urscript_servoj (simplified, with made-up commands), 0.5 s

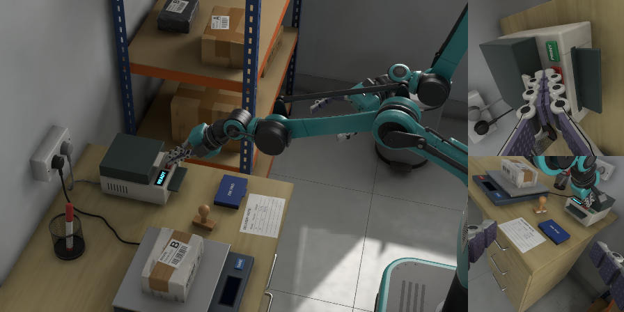R joints 6 27 167 69 52 101, 542 -44 205, 69 67 -29, 70 -71 4, 116. L joints -7 69 115 -8 42 101, 944 93 98, 74 0 -67, -67 -1 -74, 0. Torso joints 55. Camera 429 1486 1516, 17 -70 -69, -97 -25 2
right: servoj([0.1050, 0.4669, 2.9081, 1.2020, 0.9063, 1.7629])
right: rq_move(0)
left: servoj([-0.1189, 1.2017, 2.0020, -0.1374, 0.7407, 1.7573])
left: rq_move(255)
set_torso([0.055])

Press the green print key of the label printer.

left: servoj([-0.1590, 1.2308, 1.9775, -0.1808, 0.7474, 1.8156])
